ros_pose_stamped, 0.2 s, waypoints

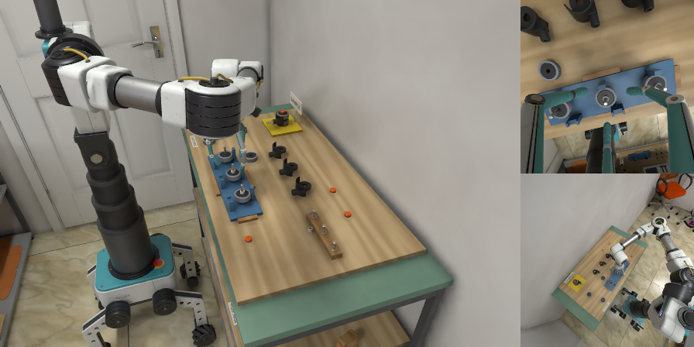R 406 -142 108, 0 0 -100, -70 -71 0, 80, tips 0 -47 199, 40 23 199, -40 23 199. Base. Camera 211 -1129 782, 22 78 -59, 96 -29 -3
pose: {position: {x: 0.4062, y: -0.1417, z: 0.1079}, orientation: {x: -0.925, y: 0.380, z: -0.001, w: 0.001}}
gripper: {position: 0.0804}
thumb: {thumb_x: 0.0000, thumb_y: -0.0466, thumb_z: 0.1994}
index: {index_x: 0.0404, index_y: 0.0231, index_z: 0.1992}
middle: {middle_x: -0.0403, middle_y: 0.0233, middle_z: 0.1992}
base: {forward: 0.0000, left: 0.0000, turn_left: 0.000}

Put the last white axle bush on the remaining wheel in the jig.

pose: {position: {x: 0.4551, y: -0.2131, z: 0.1357}, orientation: {x: -0.925, y: 0.380, z: -0.003, w: 0.000}}
gripper: {position: 0.0808}
thumb: {thumb_x: 0.0000, thumb_y: -0.0466, thumb_z: 0.1995}
index: {index_x: 0.0407, index_y: 0.0234, index_z: 0.1992}
middle: {middle_x: -0.0406, middle_y: 0.0235, middle_z: 0.1992}
base: {forward: -0.0001, left: -0.0001, turn_left: 0.000}
